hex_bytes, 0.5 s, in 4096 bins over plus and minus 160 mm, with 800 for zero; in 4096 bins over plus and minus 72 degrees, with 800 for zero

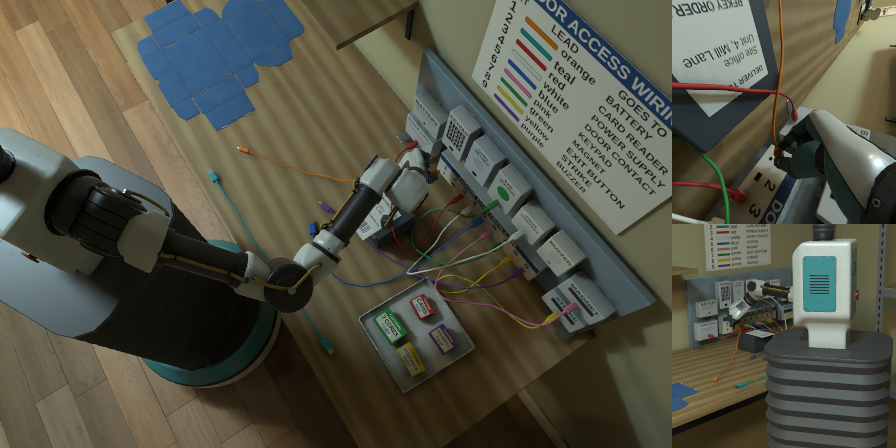R 179 1121 555, 70 68 22, -52 27 81, 0, tips 14 38 125, 17 60 127, 7 45 62, -10 43 56, -22 42 51. Base. Camera 1216, -4 93 36, 100 5 0

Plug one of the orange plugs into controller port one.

8047F7800800800800FFF800800800800800800800800800800800800800800800800800800
